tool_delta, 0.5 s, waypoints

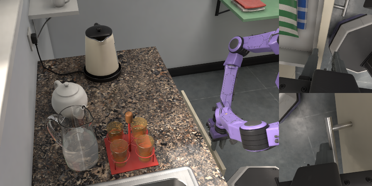R 393 1261 1125, -18 98 -4, -96 -18 -22, 0. L 380 1155 968, 1 100 0, 97 -1 23, 32. Base. Camera 1764, 0 64 77, 100 0 0

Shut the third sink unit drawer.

R499627525478500500500 L500500500 B500500500
